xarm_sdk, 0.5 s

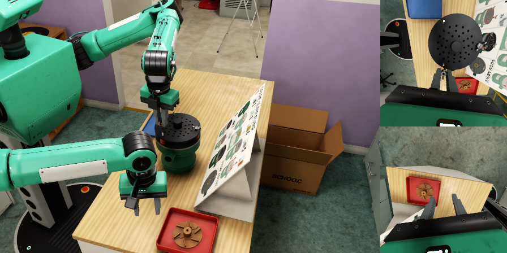R 687 -218 179, 1 0 -100, -86 -50 -1, 42. L 572 58 240, 0 1 -100, 100 1 0, 14. Base. Camera 1014 -631 873, -34 70 -63, 90 45 1
right.set_servo_cartesian([687.1, -217.5, 178.6, -179.4, -0.2, -59.8])
right.set_gripper_position(327)
left.set_servo_cartesian([572.2, 57.8, 239.9, 180.0, -0.8, 90.8])
left.set_gripper_position(106)
base.move(0.0, 0.0, 0.0)

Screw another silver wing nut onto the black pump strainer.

right.set_servo_cartesian([687.3, -216.7, 178.8, -179.4, -0.2, -59.8])
left.set_servo_cartesian([571.8, 57.8, 233.5, 179.9, -0.5, 91.1])
left.set_gripper_position(4)
